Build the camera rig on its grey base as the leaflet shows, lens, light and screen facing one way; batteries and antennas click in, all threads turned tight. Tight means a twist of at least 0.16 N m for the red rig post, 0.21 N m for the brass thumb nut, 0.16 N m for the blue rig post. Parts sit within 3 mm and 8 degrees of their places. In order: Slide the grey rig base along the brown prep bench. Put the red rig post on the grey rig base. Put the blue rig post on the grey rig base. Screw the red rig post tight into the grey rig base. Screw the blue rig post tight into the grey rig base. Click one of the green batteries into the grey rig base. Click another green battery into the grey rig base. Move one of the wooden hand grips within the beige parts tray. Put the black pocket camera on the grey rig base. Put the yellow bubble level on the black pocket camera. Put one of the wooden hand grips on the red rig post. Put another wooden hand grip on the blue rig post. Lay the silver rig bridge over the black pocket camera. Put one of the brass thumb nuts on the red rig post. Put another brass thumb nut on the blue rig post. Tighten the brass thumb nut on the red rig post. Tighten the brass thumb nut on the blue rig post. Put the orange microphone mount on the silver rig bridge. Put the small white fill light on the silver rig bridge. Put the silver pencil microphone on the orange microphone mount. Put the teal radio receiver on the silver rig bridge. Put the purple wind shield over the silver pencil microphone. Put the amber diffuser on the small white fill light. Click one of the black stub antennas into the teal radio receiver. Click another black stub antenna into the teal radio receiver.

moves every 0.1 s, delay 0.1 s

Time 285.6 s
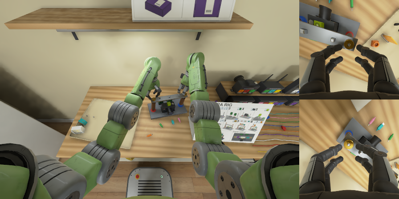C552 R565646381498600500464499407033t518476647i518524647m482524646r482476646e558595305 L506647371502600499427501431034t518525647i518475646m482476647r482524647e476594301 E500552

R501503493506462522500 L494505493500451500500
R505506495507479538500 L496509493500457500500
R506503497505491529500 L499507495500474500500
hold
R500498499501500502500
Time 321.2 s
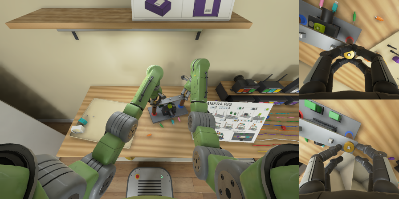C552 R572650374501600499576500565035t518475647i518526647m482525647r482475647e560613303 L511650360504600498423502437010t519522646i518496640m482482645r482516645e476598292 E500552

Li500468507m500490502r500514503
Lt499501500i500481503m500497500r500504501
L499501499i500492502
Lt500495499i500505500m500508498r500491498
Lt500488497i500516496m500518495r500481494
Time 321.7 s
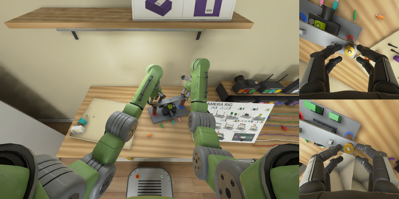C552 R572650373501600499576500565034t518475646i518526647m482525647r482475647e561613302 L511650360504600498423502436035t518526646i518474646m482474646r482528647e476598291 E500552

Lt500481494i500527491m500527490r500473490
Lt500483494i500521492m500520492r500481492
L501500500t500501501i500490503m500487504r500510503
Ri500499499 L499500503501500500500t500503501i500489503r500513504
L497500504501499501500i500487503r500515504
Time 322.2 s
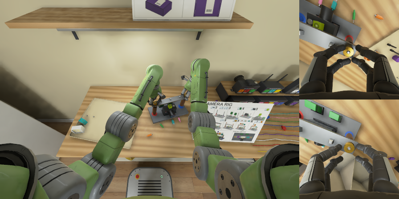C552 R572650374501600499576500565034t518475646i518525647m482525647r482475647e560613302 L510650360503600498423501436028t518524647i518480645m482484644r482520646e476598292 E500552

Li500489502r500506501
Li500491502r500500499
Lr500497499
Li500493502r500498500
Rt500501500
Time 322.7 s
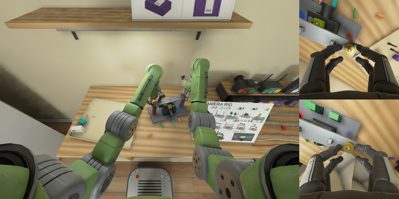C552 R572650374501600499576500565033t518475646i518524646m482525647r482475647e560613302 L510650361503600498423501436035t518525647i518475646m482476646r482525646e476598292 E500552

L498501500500494500500i500494502
L492500501501474501500t500499500i500494503
L489499502501462502500e497498499
L492500501500475502500e499500501
Rt500499500 Li500499500
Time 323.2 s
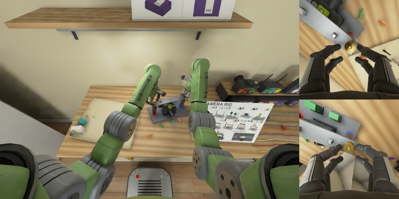C552 R572650374501600499576500565033t518476646i518524646m482525647r482475647e560612302 L507650362502600500453501412040t518525647i518469649m482476646r482525647e474597292 E500552

Li500505499
Li500506498
Lt500495500i500508498m500503500r500496500
Rt501500501 L498501498t500490500i500512499m500509500r500490500
L498502498t500487500m500511500r500488500
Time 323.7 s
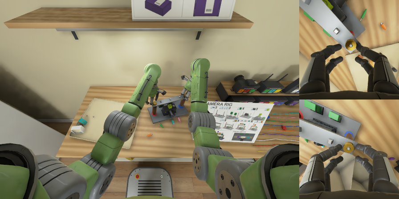C552 R572650373501600499576500565033t518475646i518524646m482525647r482475647e560612302 L506650362501600500454500411031t518522647i518475647m482478646r482521647e474597292 E500552

Lt500497499i500504499m500510500r500490499
Rt500499500 Lt500485493i500524490m500517492r500482491
Lt500474485i500541478m500530481r500469480
Lt500467480i500550468m500535473r500465473
Lt500468482i500548470m500529480r500472480
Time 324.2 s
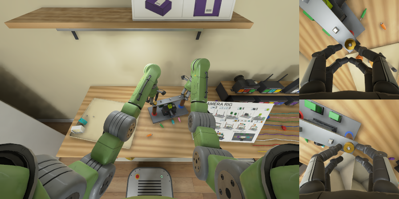C552 R572650374501600499576500565033t519475647i518524646m482525647r482475647e560612302 L506650362501600500454500411026t519518646i518476647m482495641r482505641e474597292 E500552

L502501498500503499500t500467482i500549469m500530480r500471480
L506500498500513499500t500473485i500544472m500529480
L508498500500522500500t501478488i500527484m500531479r500470480
L509499501500526500500t501511506i500487508m500490506r500511506
L509499499500523499500t500506505i500492507m500495505r500506506
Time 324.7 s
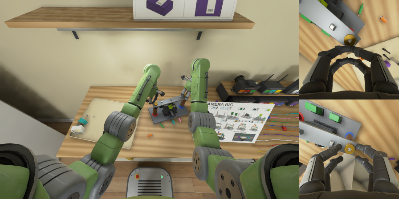C552 R572649373501600499576500565034t519475647i518524646m482525647r482475647e561612301 L506650363501600500432500427000t518508643i518497640m482494642r482505642e475598292 E500552

Rt499500500 L508500497500513499500t500503504
Lt500496499i500499502m500505498r500495499
Lt500482491i500516491m500525486r500475486
Lt500474484i500529481m500537475r500463475
Lt500479488i500523486m500528483r500472482
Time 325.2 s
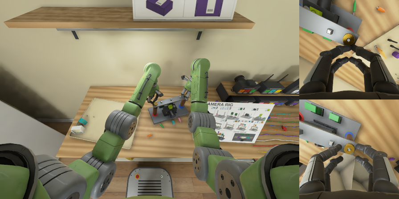C552 R572649373501600499576500565034t518475647i518524646m482525647r482475647e561612301 L506650363501600500425501434000t518509645i518499641m482495643r482505644e476598293 E500552

Rt500501500 Lt500482490i500520489m500524486r500475485
R501498497 L501498497500500500500t500483491i500518490m500523487r500476486
hold
L502499497
hold
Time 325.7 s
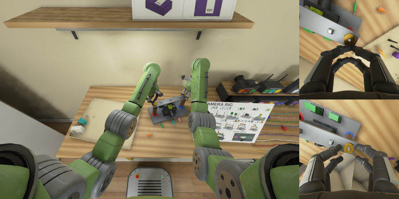C552 R572649373501600499576500565033t518475647i518524646m482525647r482475647e560612301 L506650364501600500425500434000t518509645i518499641m482495644r482505644e475598293 E500552

hold
Li500518490
L502499497t500489494i500510495m500515492r500484491
Lt500503499i500492502m500497499r500502499
Lt500514501i500478505m500482503r500517502
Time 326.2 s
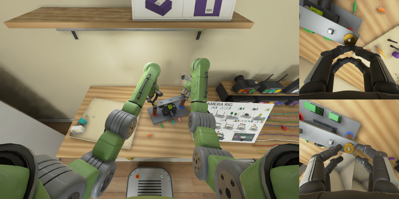C552 R572649373501600499576500565033t518475647i518524646m482525647r482475647e560612301 L506650364501600499425500434000t518510645i518499641m482495644r482506644e475598293 E500552

Lt500514502i500476506m500481503r500519503
Lt500511502i500472506
Li500478504m500492501r500508501
Li500494500
Li500501500
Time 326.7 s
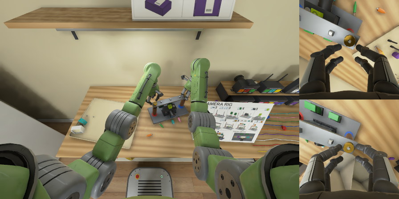C552 R571649373501600499576500565033t518475647i518524646m482525647r482475647e560612302 L506650364501600499425500434037t518524647i518471647m482476647r482524647e475598294 E500552

L499499498i500504500
L503499494500500499500i500503500
R499499498 L507499490500500498500
L505499492
hold
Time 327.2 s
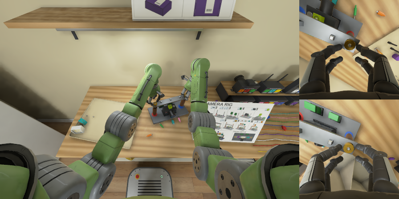C552 R572649373501600499576500565033t518475647i518524646m482525647r482475647e560612302 L508649361503600500425502434033t518524647i518475647m482476647r482525647e475598292 E500552

L500499499
hold
hold
hold
hold
hold
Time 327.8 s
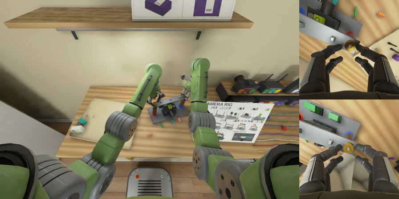C552 R572649373501600499576500565033t518475647i518524646m482525647r482475647e560612301 L509649361503600499425502434033t518524647i518475647m482476647r482525647e475598292 E500552

hold
hold
L497499496500480500500
L495499494500463500500
L496500495500473500500
L498500498500490500500
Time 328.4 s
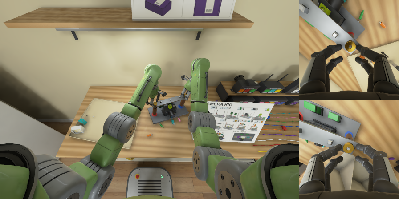C552 R572649373501600499576500565033t518475647i518524646m482525647r482475647e560612302 L508650360503600500453502412033t518524647i518475647m482476647r482525647e474597290 E500552

L499499499
hold
L499498499
L499493499
L499489498e501498503
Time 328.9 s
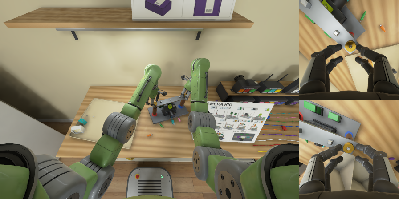C552 R572649373501600499576500565033t518475647i518524646m482525647r482475647e560612301 L507648360503600500453502412033t518524647i518475647m482476647r482525647e474596290 E500552

L500492496e501502503
L501498496
L501505497
L500509498
L499507498
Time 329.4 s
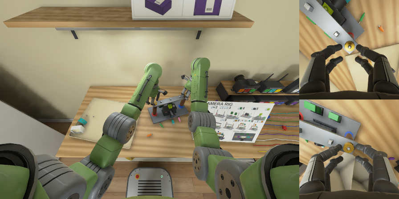C552 R572649373501600499576500565033t518475647i518524646m482525647r482475647e560612302 L508648359503600500453501412033t518524647i518475647m482476647r482525647e474597289 E500552

L499502499
hold
hold
L499500498t500497500i500503500m500503500r500497500
L499501499t500491500i500509500m500508500r500492500
Lt500487500i500512500m500512500r500488500
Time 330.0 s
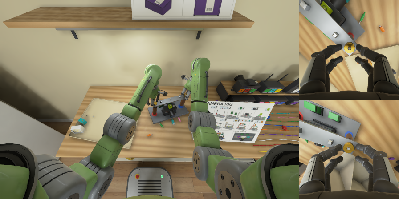C552 R572649373501600499576500565033t518475647i518524646m482525647r482475647e560612302 L508649359503600500453502412028t518522647i518478647m482478647r482522647e474598289 E500552

Lt500494500i500512500m500511500r500488500
Lt500491496i500512495m500511496r500490496
Lt500478488i500530483m500524485r500476485
Lt500467480i500543469m500535473r500465473
L499501499500502500500t500466480m500530478r500470478
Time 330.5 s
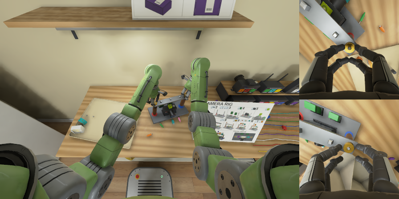C552 R572649374501600499576500565033t518475647i518524646m482525647r482475647e560612302 L508649359503600500453501412020t518519646i518483646m482495640r482505640e474598290 E500552

L500500500500511500500t500464480i500544471m500530480r500470480
L500500502500520500500t500465481
L501500503501524500500
L502500502501523499500
L501500500500515499500
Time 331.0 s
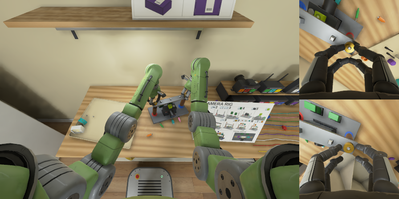C552 R572649374501600499576500565033t518475647i518524646m482525647r482475647e560612302 L509649361503600499427501432019t520518646i518483646m482495641r482505641e475598292 E500552

L500500500
hold
hold
L499499499500500500500
hold
hold
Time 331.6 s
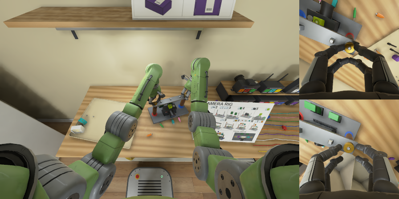C552 R572649373501600499576500565033t518475647i518524646m482525647r482475647e560612302 L509649361503600498424501435019t520518646i518483646m482495641r482505641e475598292 E500552

hold
L499499499500500500500
Li501544470m500530479r500470479
Lm500529479r500471479
Lm500528479r500472479
Lt498475489i500534482m500520487r500480487
Lt500492498i500511497m500504497r500496497
Lt500501500i500499500m500496500r500504500
Lm500495500r500505500
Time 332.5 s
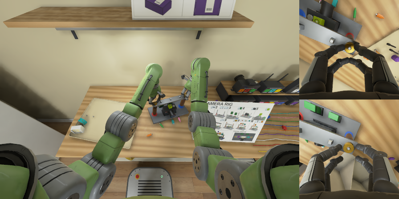C552 R572649373501600499576500565033t518475647i518524646m482525647r482475647e560612302 L509649361503600498425501434020t520519647i518482646m482494641r482506641e475598292 E500552

Lt500501499i500498499m500495500r500505500
Lt500502500i500498500m500496501r500504501
Lt499505500i500495500m500491502r500509502
Lt498506500m500488504r500511504
Lm500488504r500511504
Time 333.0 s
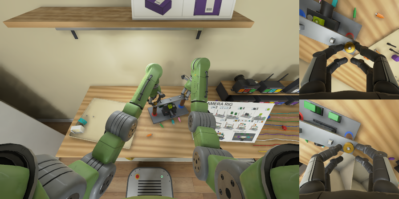C552 R572649373501600499576500565033t518475647i518524646m482525647r482475647e560612302 L509649361503600498424501435029t520523646i518478646m482486642r482514642e475598292 E500552

Lt499501500m500491503r500508503
Lt500499501r500505502
Lt500498500
Lt500499500m500499501
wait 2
R502498500500480500500 L496499496501480500500
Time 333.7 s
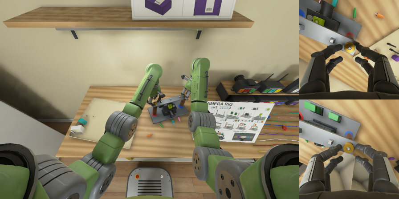C552 R572649373501600499576500565033t518475647i518524646m482525647r482475647e560612302 L509649361503600498424501435033t519525646i518476646m482475647r482524646e475598292 E500552

R504497501500462500500e502490500 L494499495502463500500
R502497499501472500500e501492500 L496499496501473500500e498500496
R500499498
L499500498500499500500
hold
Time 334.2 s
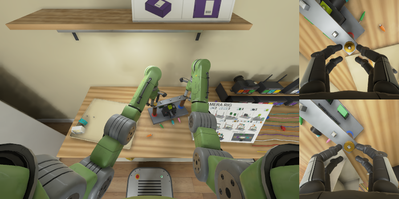C552 R573650374501600500547499588033t518475647i518524646m482525647r482475647e561611301 L508651360503600501452502412033t519525646i518476646m482475647r482525646e474600290 E500552

hold
hold
R499499498t500506500i500495501m500494500r500506500 L499500499t500495500i500505500m500506500r500495500
R499500498t500512500i500490501m500488500r500512500 L499501499t500489500i500510500m500512500r500489500
Rt500512500i500488500m500487500r500512500 Lt500489500i500511500m500513500r500488500
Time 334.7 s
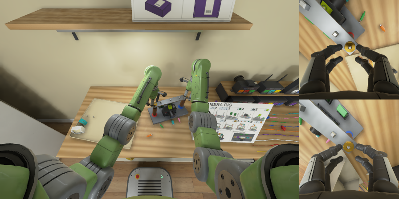C552 R573651374501600500547499588025t518480647i518521647m482520647r482480647e561612301 L508651360503600501452502412026t519521647i518479646m482479647r482521647e474600290 E500552

Rt500503498i500496498m500496498r500504498 Lt500499500i500505500m500505500r500495500
Rt500514492i500478489m500482490r500518490 Lt500489494i500517492m500515492r500486493
Rt500526485i500461477m500469480r500531480 Lt500476487i500534480m500529481r500471482
Rt500532481i500455470m500464474r500536474 Lt500467481i500543471m500538472r500462473
R499498499500501499500i500457472m500471480r500529480 L499500498500501500500i500541473m500529479r500471479
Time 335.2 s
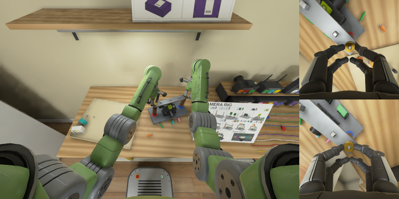C552 R573651374501600500548499588020t518482646i518518646m482505641r482495641e561612301 L508651360503600500452502412020t518520646i518483645m482495641r482506641e474600290 E500552

R498498498500510499500t500534481i500456471m500471480r500530480 L500500500501510500500t500466481i500543472m500530479r500470479
R497498497500520500500 L501500502501520500500t500467482m500529480r500470480
R497498496500525500500t501533482 L501500502500524500500
R498498497500524500500 L502500502500523500500
R498498498501515500500 L501500501500515500500
